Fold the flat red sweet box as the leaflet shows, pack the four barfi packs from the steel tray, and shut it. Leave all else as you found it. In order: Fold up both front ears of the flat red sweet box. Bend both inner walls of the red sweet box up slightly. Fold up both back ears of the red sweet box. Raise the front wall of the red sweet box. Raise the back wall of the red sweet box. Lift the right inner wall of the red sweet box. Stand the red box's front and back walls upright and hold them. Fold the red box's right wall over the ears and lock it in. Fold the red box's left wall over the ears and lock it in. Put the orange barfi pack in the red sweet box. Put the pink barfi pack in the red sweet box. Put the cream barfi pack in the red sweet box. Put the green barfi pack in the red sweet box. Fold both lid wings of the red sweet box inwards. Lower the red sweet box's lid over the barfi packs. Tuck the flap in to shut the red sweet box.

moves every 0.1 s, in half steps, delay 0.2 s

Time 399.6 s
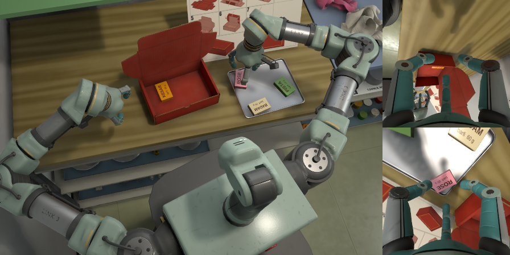C567 R558756415500600500408500460064t500460647i534520646m465520647e624696391 L455743373512591540404500528053t500535647i530483646m470483646e402704298

R500558496
R500564496
R500560496
R499546497t500504500i497498500m504498500
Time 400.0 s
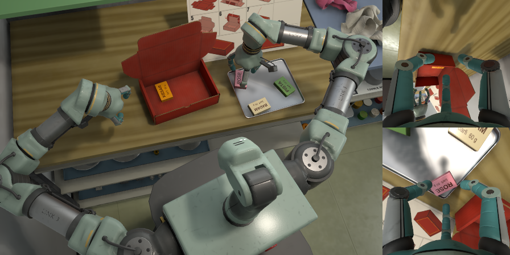C567 R558762415500600500408500460064t500460647i534520646m465520647e624699391 L455743373512591540404500528053t500535647i530483646m470483646e402704298

R499526497t500512500i490494500m510494500
Rt500512500i490494500m510494500
Rt500502499i497498499m503498499
Rt500503498i496498498m506495497
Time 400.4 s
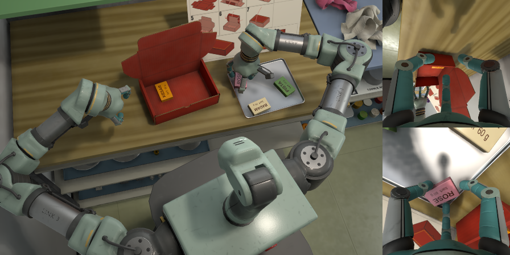C567 R558771415500600500408500460056t500464647i531518646m469518647e624703391 L455743373512591540404500528053t500535647i530483646m470483646e402704298

Rt500507497i492496497m511493496
R501494498e499492502
R501482498t500509498i491495498m510493497
R499464497
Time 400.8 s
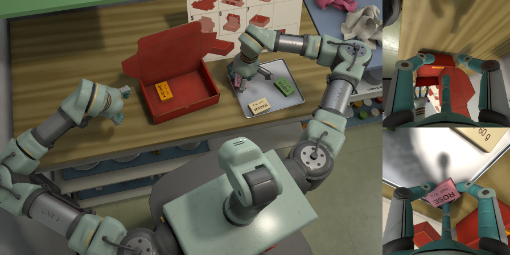C567 R558772415500600500408500460047t500468646i526515645m473517646e624703391 L455743373512591540404500528053t500535647i530483646m470483646e402704298

R499438495500498500500m510492497
R497418489500496500500i492496497
R491414464501484498500
R480424435499468497500
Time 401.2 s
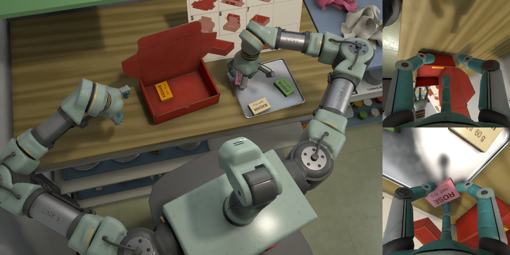C567 R558765415500600500409500460046t500468646i525514646m472516646e624699391 L455743373512591540404500528053t500535647i530483646m470483646e402704298

R460446402500450496500
R439468392500440493500
R405484425501446494500
R377492476500460496500
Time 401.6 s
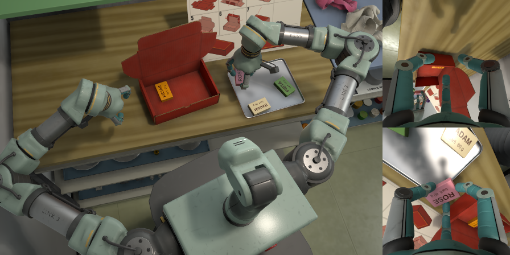C567 R554753403502600501419502442046t500468646i525514646m472516647e621693392 L455742373512591540404500528053t500535647i530483646m470483646e402704298

R360494522499476497500
R356496543499484497500e351484533
R366498551500490500500
R380496545502492501500
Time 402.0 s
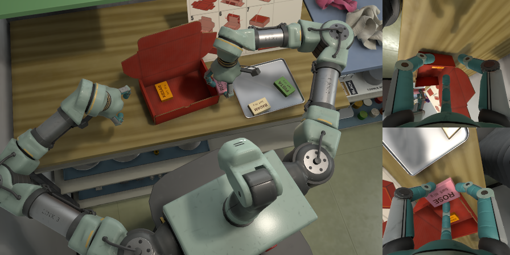C567 R533752400505600501435504424046t500468646i525514646m472516647e597691400 L455743373512591540404500528053t500535647i530483646m470483646e402704299

R410496535502494501500i493495497m510491496
R440496523
R470498512
hold
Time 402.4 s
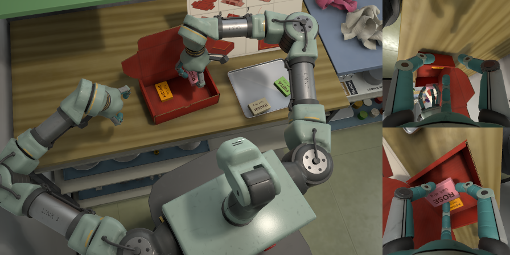C567 R514752407505600502438504421046t500468646i525514646m472516647e581690402 L455743373512591540404500528053t500535647i530483646m470483646e402704299

hold
hold
hold
hold
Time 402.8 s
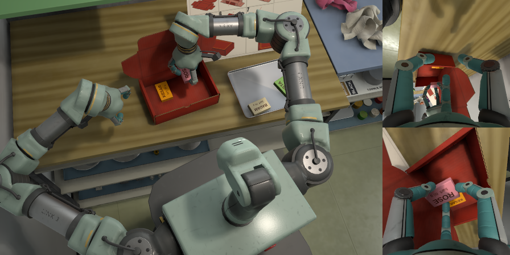C567 R510752409505600502439505421046t500468646i525514646m472516647e577690401 L455743373512591540404500528053t500535647i530483646m470483646e402704298

hold
hold
R504498498
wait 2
R503496499
Ri494495498
hold
R501506498
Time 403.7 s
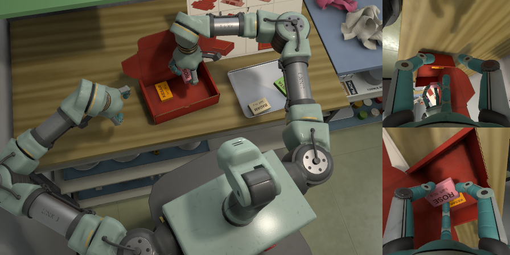C567 R510752409505600502439505421046t500468646i525514646m472516647e578690401 L455743373512591540404500528053t500535647i530483646m470483646e402704298

R501520498
R500544496
R499568497
R501576498
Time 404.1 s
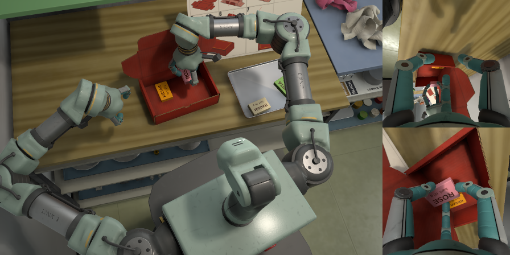C567 R510755409505600502439505421046t500468646i525514646m472516646e578692402 L455743373512591540404500528053t500535647i530483646m470483646e402704298

R503568499
R502554501
R503542502
R503528499t500505499i497498499m505496498
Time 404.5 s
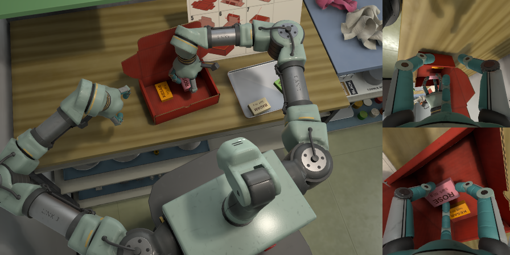C567 R510767409505600502439505421046t500468646i525514646m472516646e577698402 L455743373512591540404500528053t500535647i530483646m470483646e402704298

R503512499t500501500i499500500m501500500
Rt500499500i501501500m499501500
Rt500497500i502501500m497501500
Rt500496500i504502500m496501500
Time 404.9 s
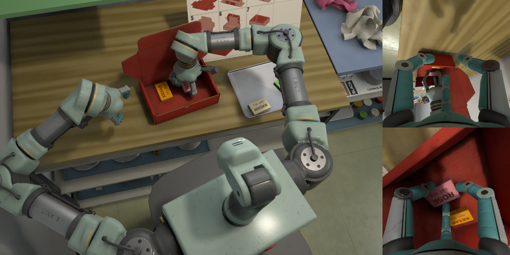C567 R510772409505600502439505421048t500466647i526514646m472517647e577702402 L455742373512591540404500528053t500535647i530483646m470483646e402704298

Rt500494500i507504500m494503500
R501498498t500496499i506504500m496503500
hold
Ri502502501
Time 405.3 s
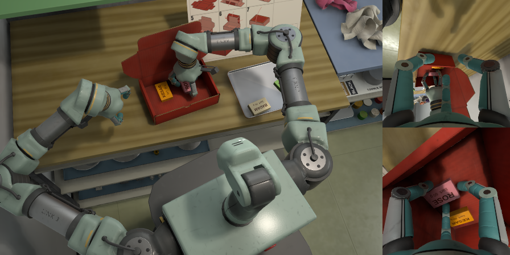C567 R510772409505600502439505421060t500461647i532518646m466519646e577702402 L455743373512591540404500528053t500535647i530483646m470483646e402704298

hold
R501488498
R501470498t500500501
R501440498
R501410498
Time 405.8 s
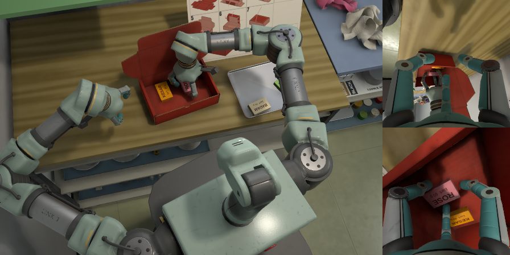C567 R510772409505600502439505421063t500460646i534519647m466520646e577702402 L455743373512591540404500528053t500535647i530483646m470483646e402704298

R516394493t500492500i508505500m492504500
R542398480500498500500t500485500i514508500m487508500
R581424464m488507500
R619458447
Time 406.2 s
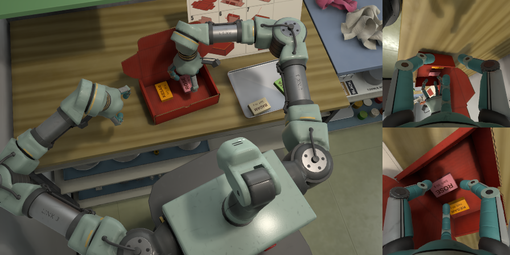C567 R512757409505600502439505421071t500456647i537521647m462522647e580691402 L455743373512591540404500528053t500535647i530483646m470483646e402704298

R647484436499498502500
R659496431
R662504433499496502500
R663512436497494501500
